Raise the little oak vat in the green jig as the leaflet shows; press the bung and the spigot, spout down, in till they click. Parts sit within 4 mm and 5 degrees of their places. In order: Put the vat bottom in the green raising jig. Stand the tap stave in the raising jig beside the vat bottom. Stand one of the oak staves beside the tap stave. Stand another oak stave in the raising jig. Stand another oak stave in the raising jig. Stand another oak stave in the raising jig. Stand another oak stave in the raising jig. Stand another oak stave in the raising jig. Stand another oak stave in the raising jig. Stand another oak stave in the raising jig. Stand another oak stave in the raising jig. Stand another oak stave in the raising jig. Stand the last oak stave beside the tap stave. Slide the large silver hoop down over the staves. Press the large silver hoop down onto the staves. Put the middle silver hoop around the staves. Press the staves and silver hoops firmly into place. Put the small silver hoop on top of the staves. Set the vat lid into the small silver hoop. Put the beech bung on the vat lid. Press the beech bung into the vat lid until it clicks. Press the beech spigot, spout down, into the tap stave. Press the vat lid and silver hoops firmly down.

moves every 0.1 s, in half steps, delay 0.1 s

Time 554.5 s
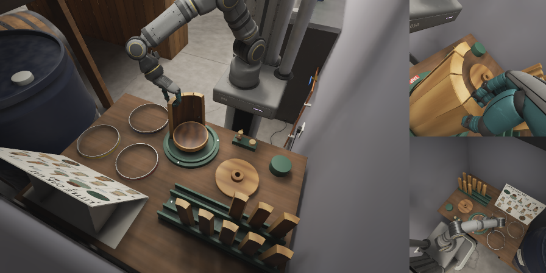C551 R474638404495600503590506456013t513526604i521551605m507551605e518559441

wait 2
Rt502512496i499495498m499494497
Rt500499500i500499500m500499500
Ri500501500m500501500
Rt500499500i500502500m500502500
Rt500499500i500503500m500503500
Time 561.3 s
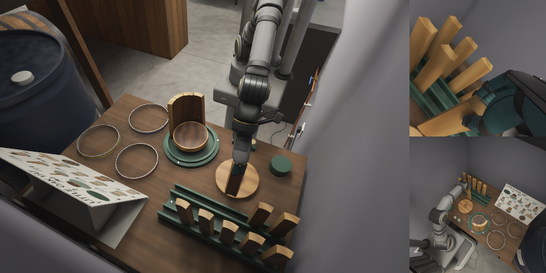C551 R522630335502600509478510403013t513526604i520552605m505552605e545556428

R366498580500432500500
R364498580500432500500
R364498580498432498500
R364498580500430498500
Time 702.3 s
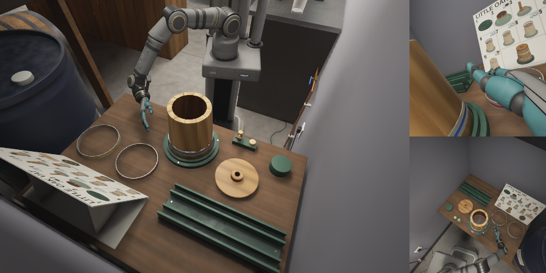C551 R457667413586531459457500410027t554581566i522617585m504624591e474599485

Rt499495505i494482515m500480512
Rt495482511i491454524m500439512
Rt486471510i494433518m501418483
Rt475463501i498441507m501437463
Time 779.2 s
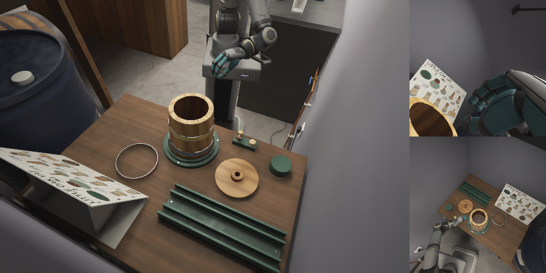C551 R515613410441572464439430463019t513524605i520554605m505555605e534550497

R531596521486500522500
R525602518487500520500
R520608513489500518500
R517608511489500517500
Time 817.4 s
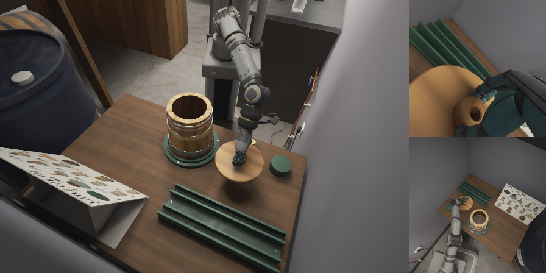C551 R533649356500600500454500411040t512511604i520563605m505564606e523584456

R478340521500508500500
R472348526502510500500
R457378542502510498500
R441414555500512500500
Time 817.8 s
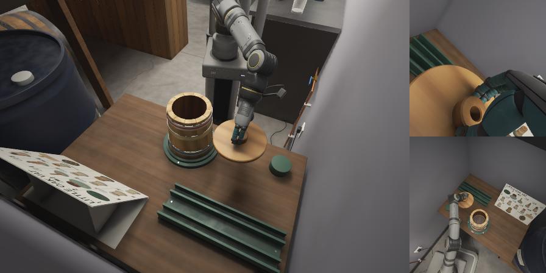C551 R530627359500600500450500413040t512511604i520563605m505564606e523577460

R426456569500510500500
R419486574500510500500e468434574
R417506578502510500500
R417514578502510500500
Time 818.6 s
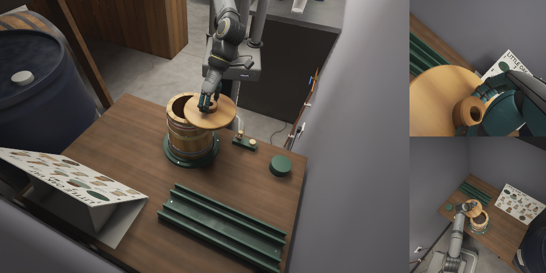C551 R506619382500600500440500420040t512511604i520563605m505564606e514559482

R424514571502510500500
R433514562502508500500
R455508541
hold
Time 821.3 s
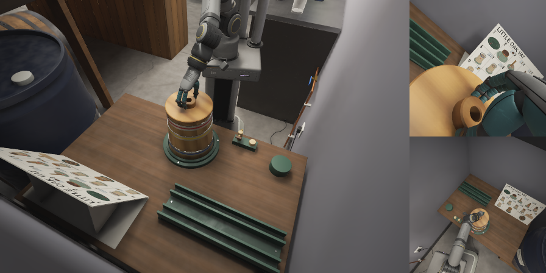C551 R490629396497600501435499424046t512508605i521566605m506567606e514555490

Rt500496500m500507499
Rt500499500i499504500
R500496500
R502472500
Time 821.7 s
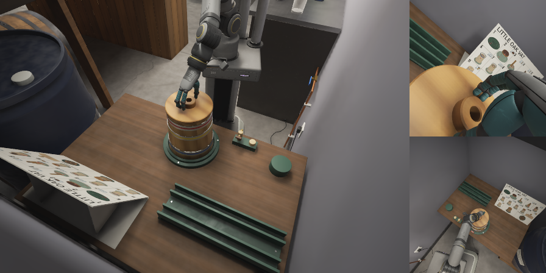C551 R490629396497600501435499424059t512503605i520575605m506575605e514555490

R510448500t500503500i500497500m500497500
R545442499t500505500i500495500m500495500
R588452496m500495500
R630476494500500498500t500505500i500495500m500495500
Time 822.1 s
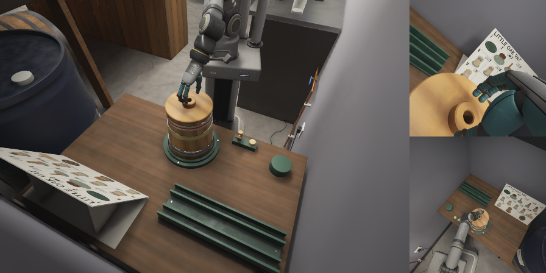C551 R494622396497600501435499424053t512507605i520571605m506571605e515554492

R657498493t500504500i500496500m500496500
R663526494499500496500t500501500i500499500m500499500
R661552493t501507500i500497500m500496500
R643584494t500501500i500499500m500499500
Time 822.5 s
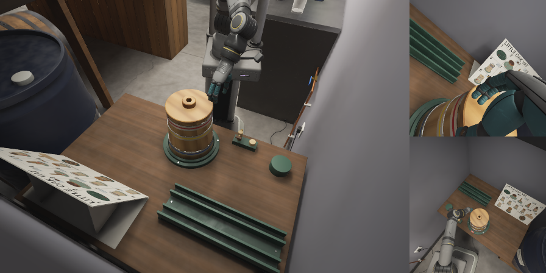C551 R519622395498600501435499424045t512510605i520568605m506568605e521553491

R626612496t501508499i500495499m500496499
R608634497498500498500t500499500i501500500m500501500
R598644497i500501500
R589646498
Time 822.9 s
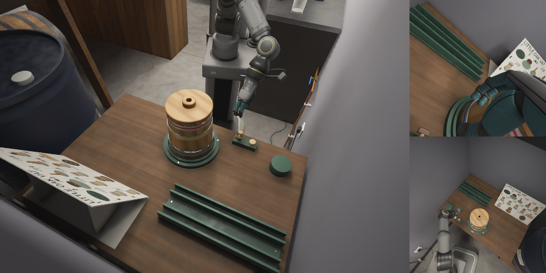C551 R540640394499600501435500424038t513515604i520565605m506565605e524558480

R582644497498500498500
R563630498
R543612499
R522592501
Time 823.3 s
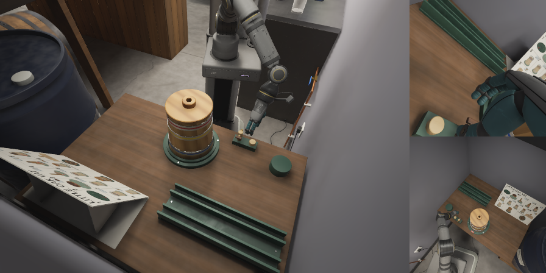C551 R554666393499600500435500424042t513512605i520566605m506567605e530571464

R508576501
R502548500
R498524500
hold
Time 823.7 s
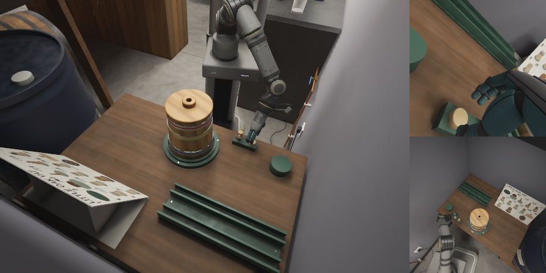C551 R555676393500600500435500424042t513512605i520566605m506567605e532576460

hold
hold
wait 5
R498512502
R498526502
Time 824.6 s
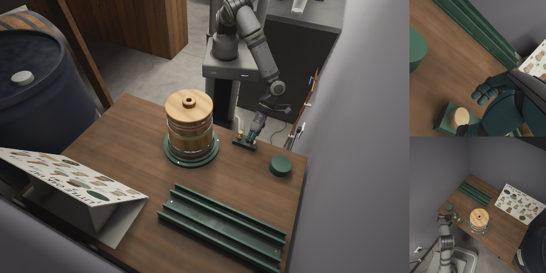C551 R555676393500600500435500424042t513512605i520566605m506567605e532577460

R498538502
R498538500t500503500i500497500m500497500
R498528502t500509500i500492500m500492500
Rt500503500i500496500m500496500
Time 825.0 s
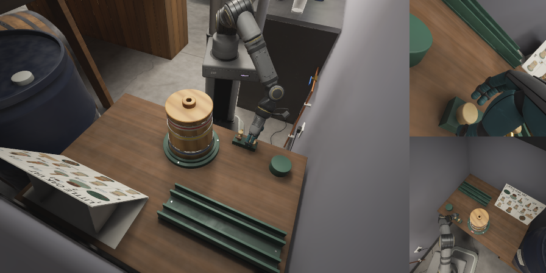C551 R555682394500600500435500424039t513514605i520565605m506565605e533580458

R500504500t500506499i500498500m500498500
Rt500501500i500498500m500498500
Rt500504500i500495500m500495500
Rt500503500
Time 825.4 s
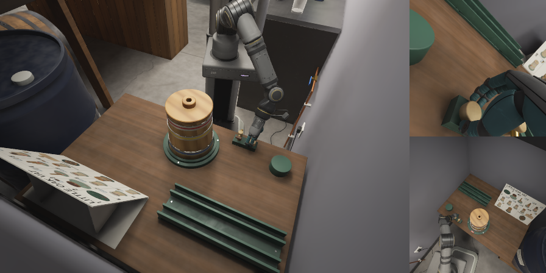C551 R555683394500600500435500424028t513519604i520559605m506560605e534581457

Rt500502500i500498500m500498500
Rt500506499i500498499m500498499
Rt501512497i499495499m500495498
R498494500t501516495i499493498m500493497
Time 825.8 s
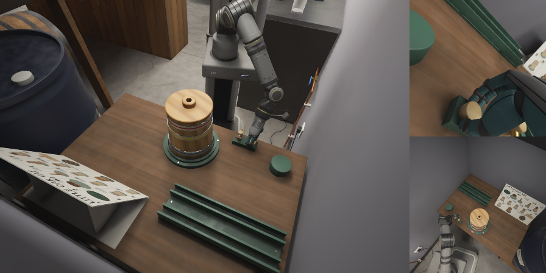C551 R555683394500600500435500424024t513521604i520557605m506558605e534581457

R498474500
R498450502t501514496i499492498m499492498
R496428501
R492414501
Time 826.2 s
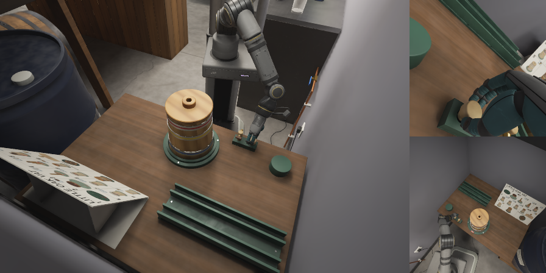C551 R555678394500600500435500424021t513523604i520557605m505557605e533579458

R480398501
R467384501
R451366502502502500500
R441354503502504500500
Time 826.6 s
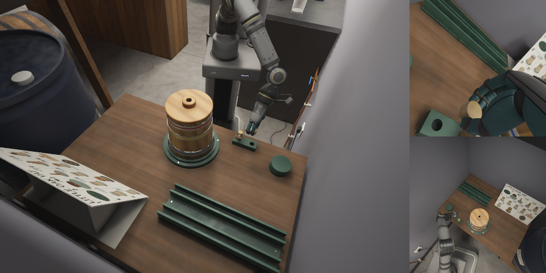C551 R552661394500600499435499424021t513523604i520557605m505556605e530570465

R435346504
R433344503500504500500
R430344505
R428346505500504500500
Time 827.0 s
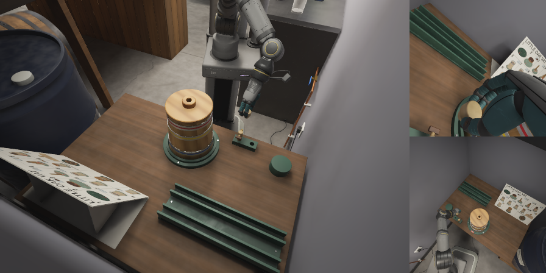C551 R541636394500600500433500425021t513523604i520557605m505556605e525559479

R416364505
R406390503502504500500
R394430503502504500500
R390464505
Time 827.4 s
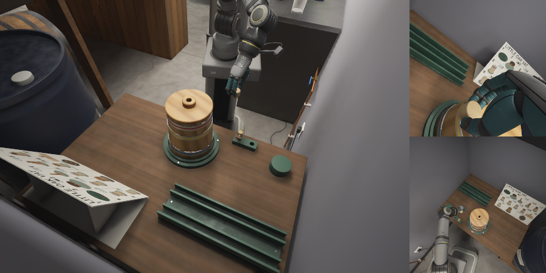C551 R528614395500600500432500427021t513523604i520557605m505556605e524553490

R388492504500504500500
R388510506500504500500
R386520506500504500500
R388522504500504500500t500514496
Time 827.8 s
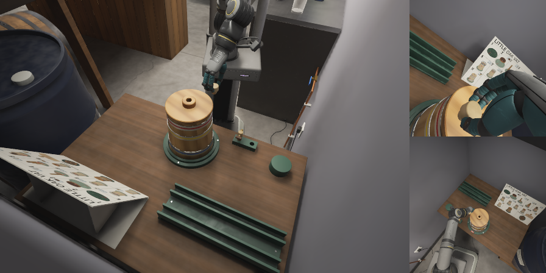C551 R509612396500600500430500428021t513523604i520557605m505556605e522552494

R396520504500504500500
R410518504
R441512503
hold
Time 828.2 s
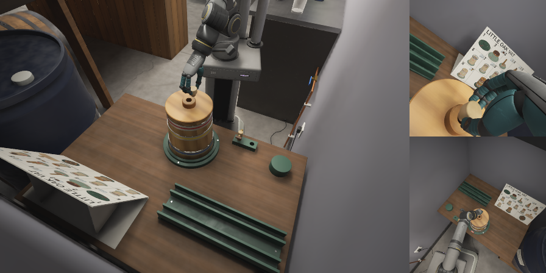C551 R493616397500600500429501430021t513523604i520556605m505556605e517553494

R490502500
hold
R498500500
hold
R498502500500500502500
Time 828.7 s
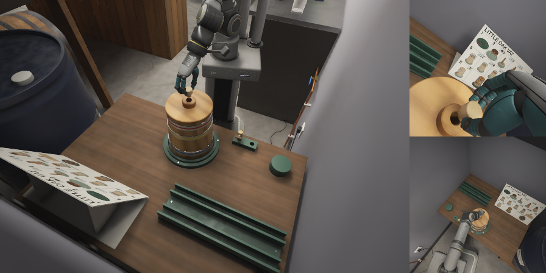C551 R490616397500600500429500430021t513523604i520556605m505556605e516553493

R500508500
R500514500499500504500
R502516498499500504500
R502516498499500504500
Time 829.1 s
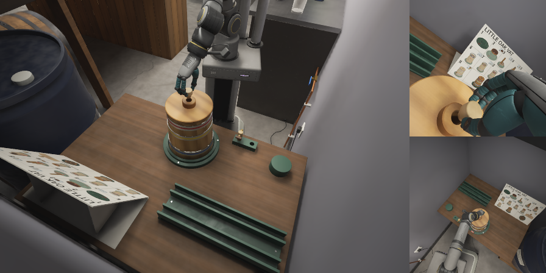C551 R490618397499600500429499430021t513523604i520556605m505556605e516553493

R502516498
R500516500
R498516500
R498516500
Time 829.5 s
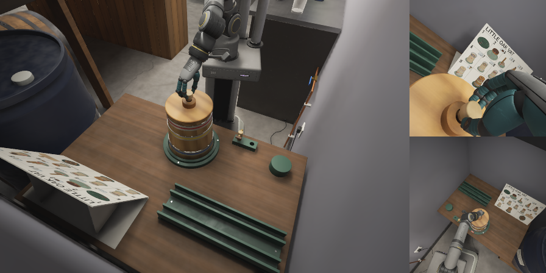C551 R491621397497600500429498430021t513523604i520556605m505556605e516553493

R498516500
R498514500
R498512500
hold
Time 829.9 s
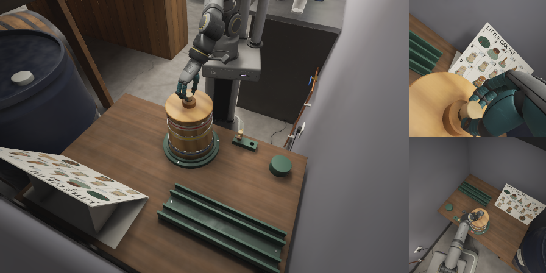C551 R490622397497600499429497430021t513523604i520556605m505556605e516553492

hold
R500504500
hold
Rt500510498i499494499m500494498
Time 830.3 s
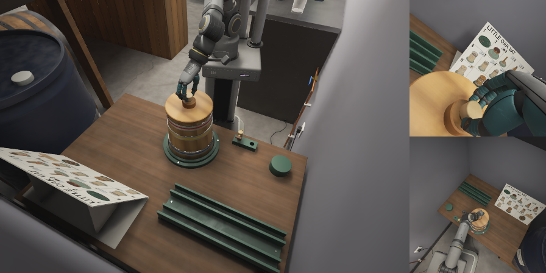C551 R490623397497600500429498430021t513523604i520556605m505556605e516554492

Rt500504499i500498499m500498499
Rt500499500i500501500m500501500
Rt500499500i500502500
Rt500499500i500502500m500502500
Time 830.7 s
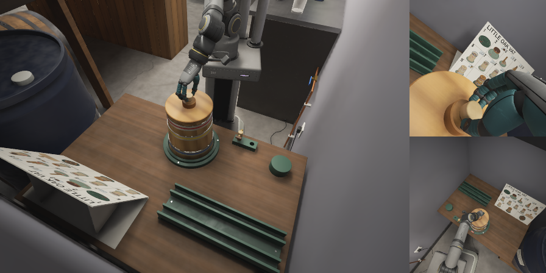C551 R490623397497600500429498430024t512521604i520558605m505558605e516554492

Rt500498500i500502500m500503500
Rt500497500i500503500m500504500
Ri500502500
Rt500497500
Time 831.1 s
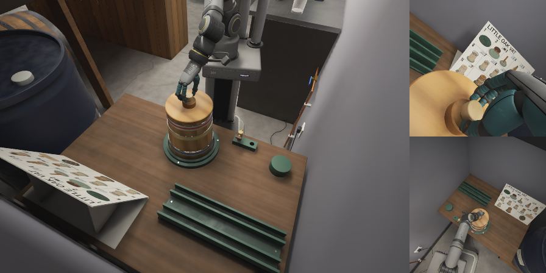C551 R490623397497600500429498430029t512519604i520560605m505561605e516554492

Ri500501500
R498498500
R498488500m501500500
R498474500
R500464502501500496500
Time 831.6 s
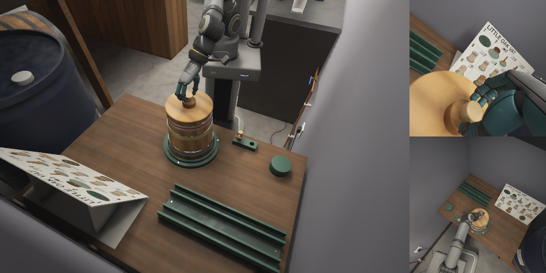C551 R490622397497600500429498430033t512517604i520562605m505562605e516554492

R500464502501500494500
R500474502
hold
hold
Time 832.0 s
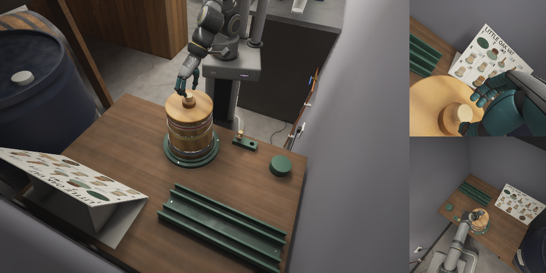C551 R491617397500600500429500430033t512517604i520562605m506562605e516553493

Rt500502500i500498500m500497500
Rt500504500i500496500m500495500
hold
Rt500504500i500496500m500495500
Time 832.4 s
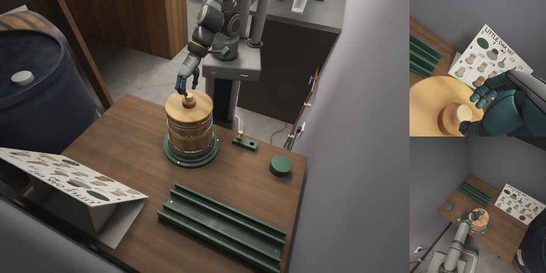C551 R491617397500600500429500430027t512519604i520559605m506559605e517553494

Rt500503500i500496500m500495500
Rt500503500i500496500m500495500
Rt500503500i500496500m500495500
Rt500504500i500496500m500495500
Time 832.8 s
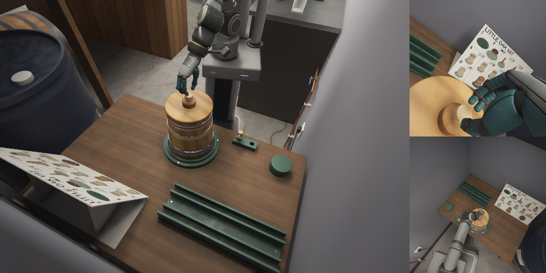C551 R491617397500600500429500430019t512523604i520554605m506553605e517553493

Ri500496500m500495500
Rt500504500i500496500m500497500
Rt500504500i500496500
Rt500504500
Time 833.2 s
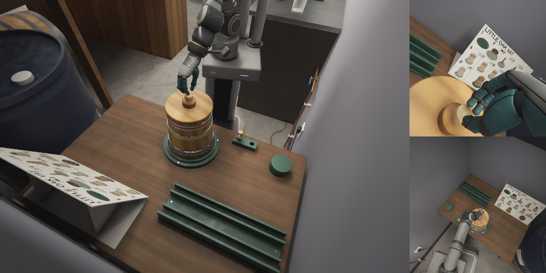C551 R491617397500600500429500430009t513528604i520549605m506548605e517553493

Rt500501500i501500500
Rt500504499i500498499m500497499
Rt500501500i500499500m499500500
R498506500t500503499i499498500m500498499
R498512500t501508497i499496499m500496498
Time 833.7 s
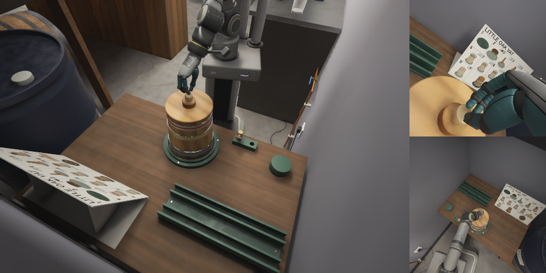C551 R491617397500600500429500430004t513531604i520547605m505547605e517553493

R498516500t502514495i499493498m500494497
R500516500t500498501i500501500m500501501
R500516500t500497501i500501500m500502501
R500516500t499494503i500503501m500504502
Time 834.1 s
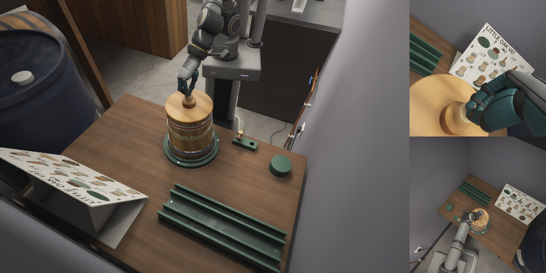C551 R490619397500600500429500430000t513535603i520545604m505544604e516553493

R500518500i501503501
R498522500i501504502m500504502
Rt500496501i501505502m500505502
Ri501506502m500506502
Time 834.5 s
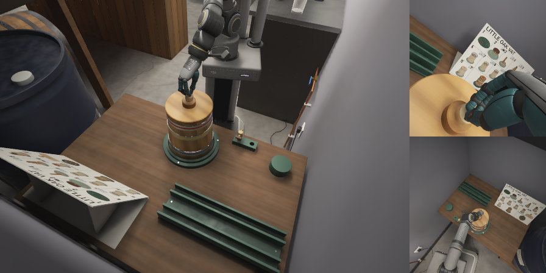C551 R491620397499600499429499430000t513534604i519544604m505544604e516553493

Rt500495501i502507503
Ri502508503m501507503
Ri502509503
Rt499495501i502510502m501507503
Ri502511502
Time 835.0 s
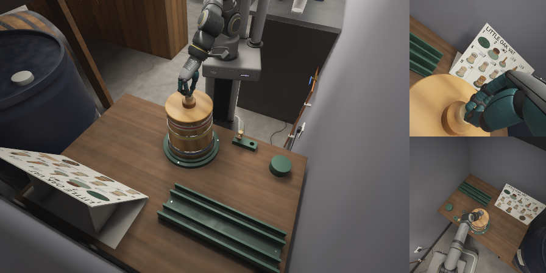C551 R491620397499600499429499430000t513533604i519544604m505546604e516553493

Rt499494502m500507504
R498518498i502509502
R500516498t500501500i501505502m500503502
R500520498t501508498i499498500m500498500
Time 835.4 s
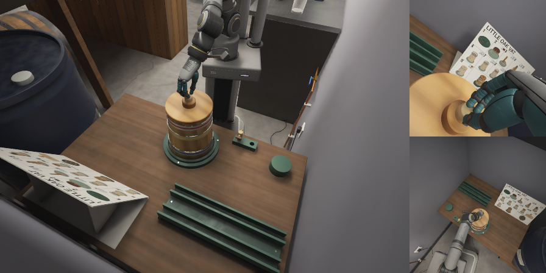C551 R490621397499600499429499430009t512528606i520549605m505549605e516553493

Rt501511497i499495499m500496499
R498522500t501507498i499497499m500497499
R498520500m500499500
Rt501504499i500499500m500501500
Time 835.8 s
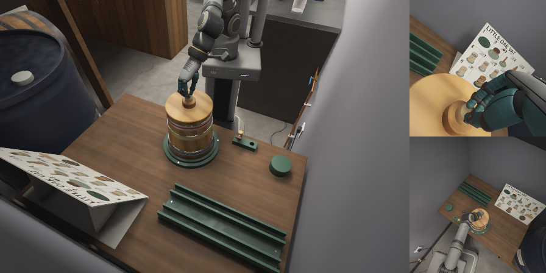C551 R491621397499600499429499430003t512531605i520548605m505546604e516553493

hold
Rt501503499
hold
Ri501500500m500501500
Rt501503499i500501500
R500524500
Rt500505499i500499500
R498524500t501508498i500497500m500498500
hold
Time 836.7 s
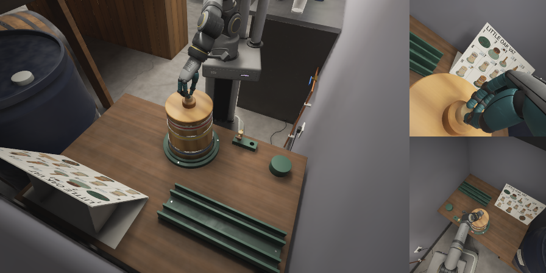C551 R491621397499600499429499430004t512531605i520547605m505547604e516553493

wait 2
R502500500t501506498i500499500
R510478500502504498500m500501500
R540466500502522498500t500500499i500503500m500505500
R578460504500544500500t500488501i500511500m500512501
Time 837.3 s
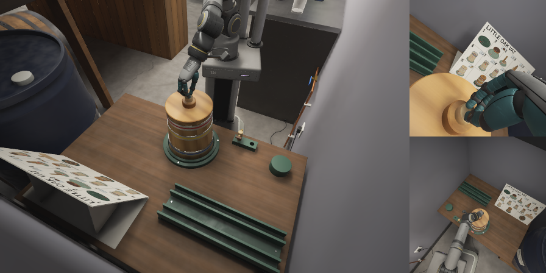C551 R491620397500600500428500430000t513534604i520547605m505546604e516553493

R618476507502566500500t499481501i500516500m500516501
R640494508500580500500t500483501i500514501m500513501
R649518508500590500500i500508500
R644540509500592502500
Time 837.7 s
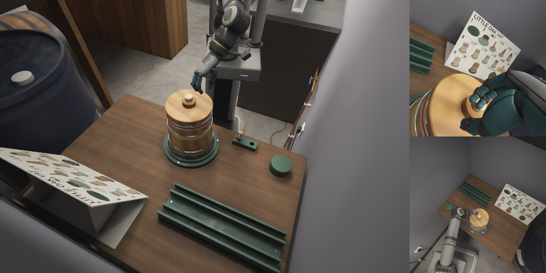C551 R510616398501600500408501461032t513518605i520562606m505562605e522555485

R629572506502582502500
R608602507502568502500
R584628505502556500500
R564642506500548500500
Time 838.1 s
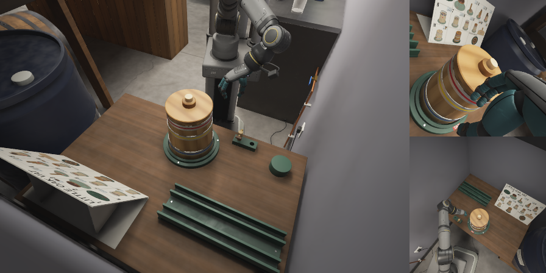C551 R531628399500600500400500506036t513515605i520564605m505563606e528566469

R552648504500544500500
R544642503500540500500
R532624503500530500500
R520604503500518500500
